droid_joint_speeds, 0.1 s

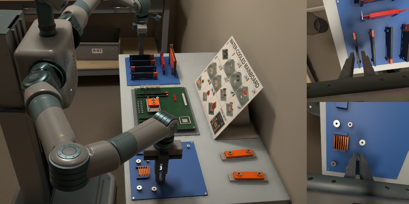R joints 108 69 -112 118 -87 83 -49, 500 -404 874, -1 0 -100, 99 11 -1, 11. L joints 114 82 -107 132 97 -93 56, 403 424 923, 0 0 -100, 11 -99 0, 23. Torso joints 617. Base. Camera 444 -1229 1863, 2 79 -61, 100 0 4

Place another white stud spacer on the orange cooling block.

[0.11, -0.34, 0.07, 0.28, 0.17, 0.02, 0.59, 0.94, -0.02, 0.00, -0.01, 0.00, -0.02, 0.02, -0.01, 0.82, 0.007, 0.000, 0.000, 0.00]
